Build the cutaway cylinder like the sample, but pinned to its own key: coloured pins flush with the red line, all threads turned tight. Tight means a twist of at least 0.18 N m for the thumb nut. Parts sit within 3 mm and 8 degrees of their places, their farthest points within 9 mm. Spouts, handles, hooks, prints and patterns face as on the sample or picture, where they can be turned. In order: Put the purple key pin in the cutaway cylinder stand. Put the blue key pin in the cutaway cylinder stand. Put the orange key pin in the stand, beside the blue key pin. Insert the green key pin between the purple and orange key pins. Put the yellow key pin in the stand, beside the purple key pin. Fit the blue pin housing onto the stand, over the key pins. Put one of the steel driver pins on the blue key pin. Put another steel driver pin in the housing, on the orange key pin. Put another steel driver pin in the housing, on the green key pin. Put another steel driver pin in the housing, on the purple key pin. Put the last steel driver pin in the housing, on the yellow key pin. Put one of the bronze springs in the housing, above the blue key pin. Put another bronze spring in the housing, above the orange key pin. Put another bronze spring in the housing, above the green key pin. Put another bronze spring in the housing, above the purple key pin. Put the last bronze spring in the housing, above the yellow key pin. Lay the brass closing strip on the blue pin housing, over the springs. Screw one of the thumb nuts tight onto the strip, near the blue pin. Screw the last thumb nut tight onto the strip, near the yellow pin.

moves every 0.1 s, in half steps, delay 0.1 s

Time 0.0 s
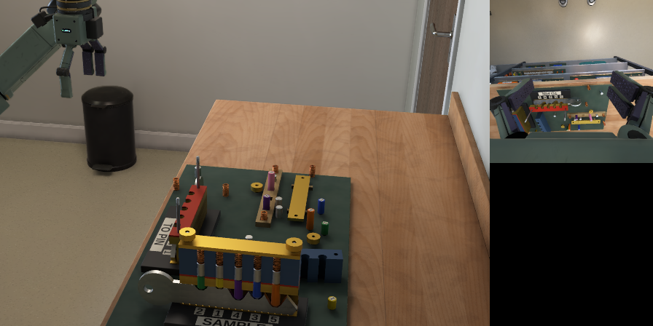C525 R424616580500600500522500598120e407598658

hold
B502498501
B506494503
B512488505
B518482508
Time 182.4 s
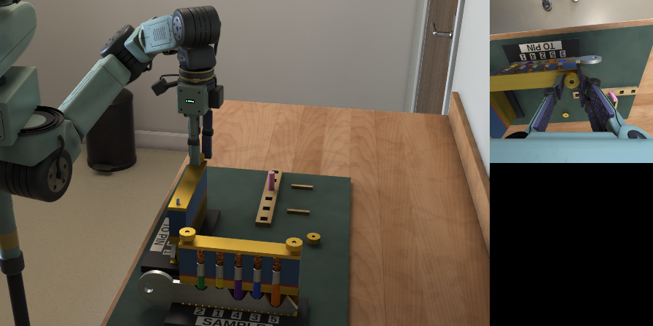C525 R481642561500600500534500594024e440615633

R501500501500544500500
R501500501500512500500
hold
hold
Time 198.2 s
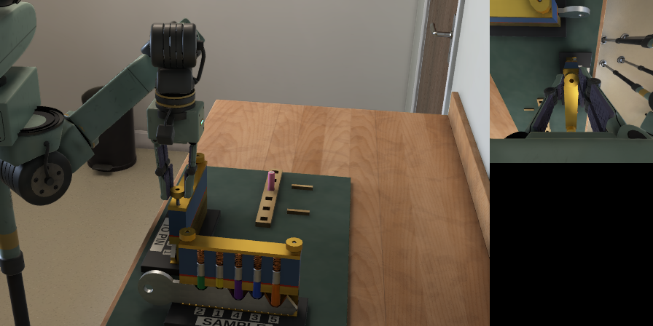C525 R475638519500600500401500515024e466605604

R501508499
R500510500
R500510500
R500508500
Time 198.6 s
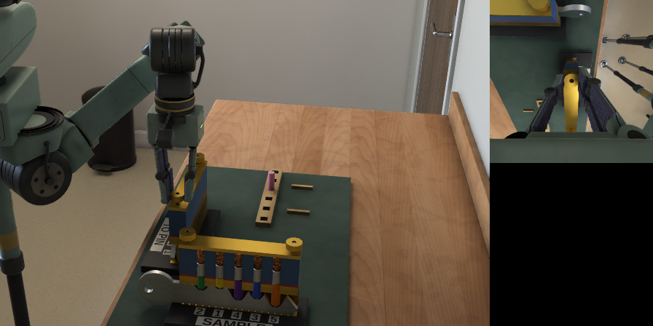C525 R475640519500600500401500515024e466606605

hold
hold
R500502500500542500500
R501502499500584500500
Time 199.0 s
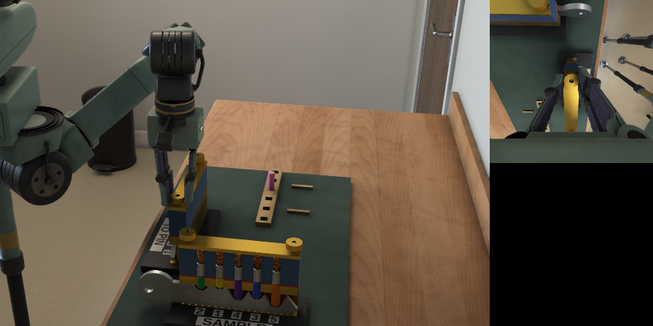C525 R475641520500600500401500515024e466607605

R500502497501606501500e538544485
R500502497500606500500e520524492
R499502499500608500500e510512496
R499502499501606501500e501502499
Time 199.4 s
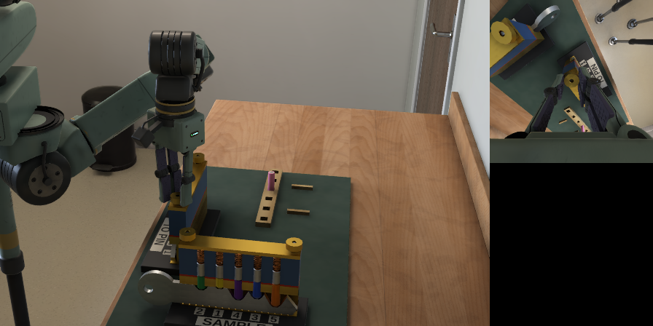C525 R475641519501600500432500573024e473614603

R499502499501608501500e494494503
R499502499500608500500e494494503
R499502499500606500500e503502500
R499502499501606501500e506506497
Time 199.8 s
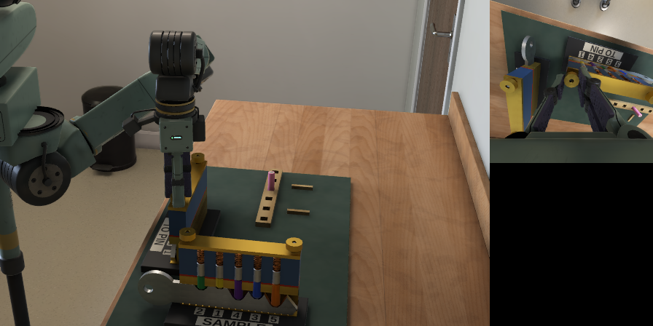C525 R475641519501600500501500600024e472614603

R497502500501606501500e501502499
R497502500500608500500e499500501
R499502501500608500500e509512497
R499504501501598501510
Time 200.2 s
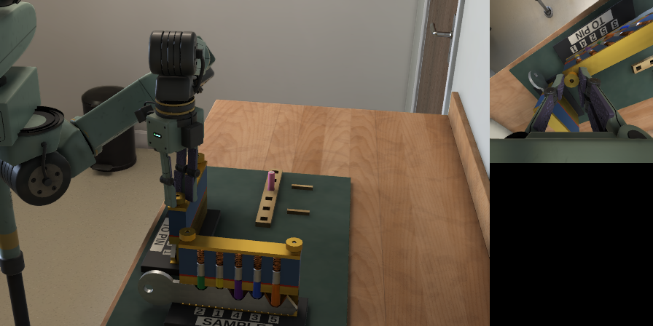C525 R475641519500600500570500571024e473615603

R499504501501564501509
R500502500
hold
R500498500501492499500e493488504
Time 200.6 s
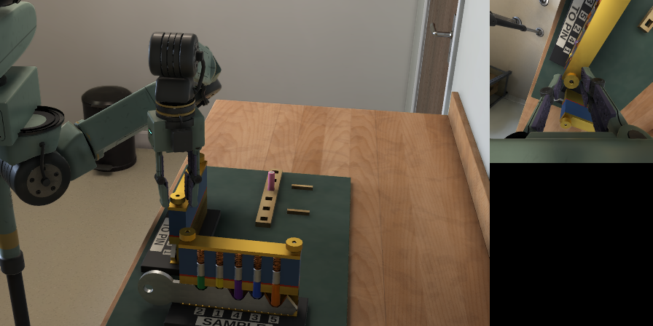C525 R475642519500600500595500531033e477620600

R500500500500454500500e476466515
R500500500500412500500
R501500501500388500500
R500500500499384499500
